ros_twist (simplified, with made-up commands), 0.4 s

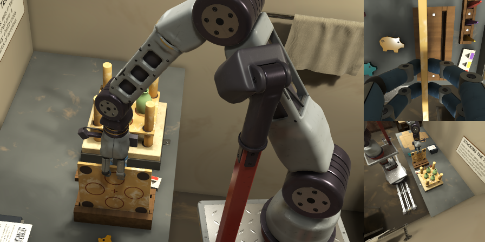R 438 417 972, 0 0 -100, 99 -17 0, 1, tips 18 -8 146, 18 9 146, -18 9 146, -18 -8 146. Base. Camera -454 435 2054, 70 -13 -70, -10 -99 9

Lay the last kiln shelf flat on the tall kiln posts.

twist: {linear: {x: 0.059, y: -0.025, z: 0.159}, angular: {x: 0.30, y: 0.19, z: -0.23}}
gripper: {position: 0.000}
thumb: {thumb_x: 0.000, thumb_y: 0.000, thumb_z: 0.000}
index: {index_x: 0.000, index_y: 0.000, index_z: 0.000}
middle: {middle_x: 0.000, middle_y: 0.000, middle_z: 0.000}
ring: {ring_x: 0.000, ring_y: 0.000, ring_z: 0.000}
cmd_vel: {linear: {x: 0.000, y: 0.000}, angular: {z: 0.000}}
